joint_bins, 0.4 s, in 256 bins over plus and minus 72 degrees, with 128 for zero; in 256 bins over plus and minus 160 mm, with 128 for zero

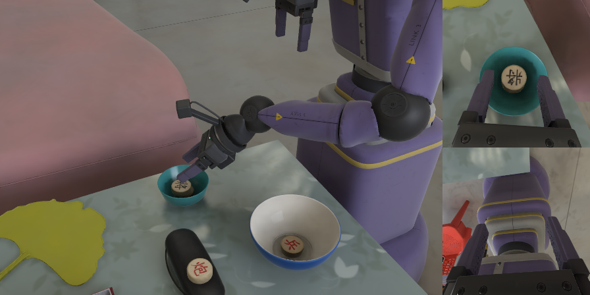R joints 83 18 -69 144 87 -115 122, 226 -27 271, 0 0 -100, 0 -100 0, 68. L joints 50 29 -70 89 13 -39 -137, 470 24 81, 64 -37 -68, -51 -86 -1, 50. Torso joints 123. Camera 666 629 599, -32 -73 -60, -91 42 -2

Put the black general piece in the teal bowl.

128 128 128 128 128 128 128 255 119 144 136 159 115 123 138 255 128
